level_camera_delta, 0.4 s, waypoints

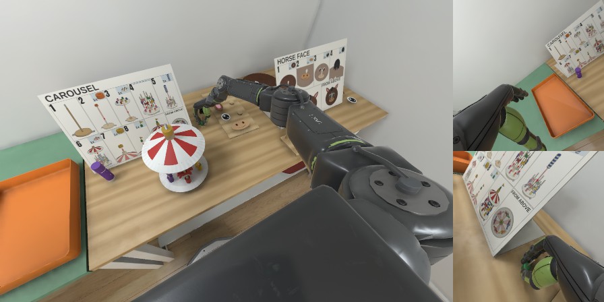R -117 562 573, -10 97 -21, -90 0 44, 8, tips 15 33 124, 24 54 125, 6 59 125, -10 40 61, -21 40 55. L -570 184 -32, 1 100 -1, 48 -1 -88, 96, tips 15 12 123, 21 -106 124, 4 -106 125, -13 -107 122, -28 -104 102. Base. Head -29 54. Camera 580, 0 81 58, 100 0 0

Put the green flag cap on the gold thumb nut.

R501490500500500500492t502519493i497490496m499489495r500501497l500500498 L500500500 B500500500 E500500
